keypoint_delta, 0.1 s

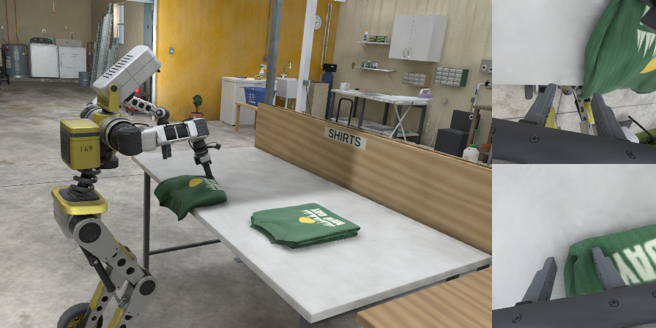R -132 634 2000, 32 94 11, 31 0 -95, 51. L -342 552 2011, 21 91 -36, 46 -41 -79, 50. Base. Camera 1465, 2 27 96, 100 -8 0

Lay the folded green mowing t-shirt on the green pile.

R500502499 B500500500
